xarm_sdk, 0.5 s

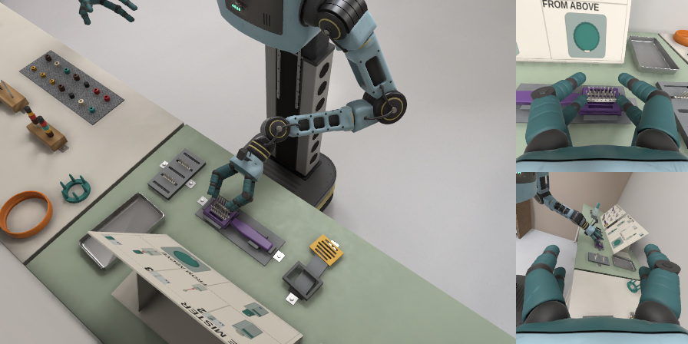R 340 -313 1146, 21 97 -15, 89 -12 43, 112, tips 19 -66 131, 19 66 131, -19 66 131, -19 -66 131. L 502 205 923, 93 -3 -36, -1 -100 5, 43, tips 19 29 131, 19 -29 131, -19 -30 131, -19 29 131. Base. Camera 891 668 1920, -42 -37 -83, -63 78 -3
right.set_servo_cartesian([340.4, -313.5, 1145.6, 109.3, -62.8, 150.6])
right.set_gripper_position(850)
right.move_thumb(18.6, -65.8, 131.2)
right.move_index(18.6, 65.7, 131.2)
right.move_middle(-18.6, 65.7, 131.2)
right.move_ring(-18.6, -65.7, 131.2)
left.set_servo_cartesian([501.6, 205.4, 923.2, 172.1, -68.8, 6.7])
left.set_gripper_position(325)
left.move_thumb(18.6, 29.5, 130.8)
left.move_index(18.6, -29.5, 131.0)
left.move_middle(-18.6, -29.6, 131.1)
left.move_ring(-18.6, 29.2, 131.1)
base.move(0.0, 0.0, 0.0)

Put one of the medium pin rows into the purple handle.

right.set_servo_cartesian([340.2, -313.3, 1145.7, 109.3, -62.7, 150.6])
left.set_servo_cartesian([506.3, 208.6, 918.7, 170.5, -60.7, 7.5])
left.move_thumb(18.6, 30.2, 130.7)
left.move_index(18.6, -29.7, 131.1)
left.move_middle(-18.6, -27.6, 131.7)
left.move_ring(-18.6, 28.6, 130.7)
base.move(0.0, -0.1, 0.0)
